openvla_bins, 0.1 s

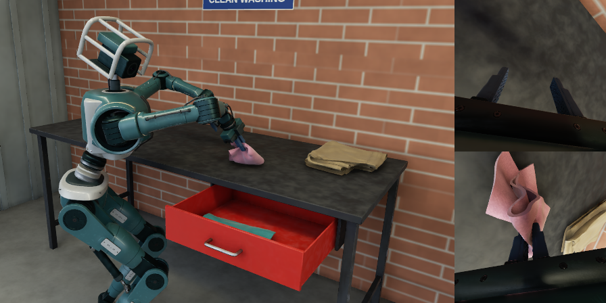R 71 -19 1748, 50 72 47, 49 -69 53, 8. L -22 -123 2023, 37 63 69, 93 -18 -33, 70. Base. Camera 1377, 3 -96 -29

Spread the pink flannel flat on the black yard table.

128 133 124 127 127 129 11 128 128 128 128 128 128 161 128 128 128
